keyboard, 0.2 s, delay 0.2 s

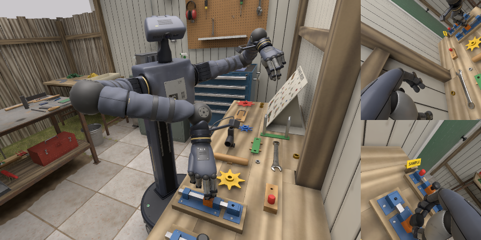R 50 423 408, 0 100 1, -4 1 -100, 23, tips 13 27 124, 24 64 125, 6 64 125, -10 43 56, -22 42 51. L 391 206 809, 28 92 -26, 15 23 96, 47, tips 15 -16 124, 24 -78 126, 7 -78 125, -10 -40 66, -21 -39 59. Base. Camera 508, -3 42 90, 100 8 0

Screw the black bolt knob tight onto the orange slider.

R> a1 w1 e23 x15
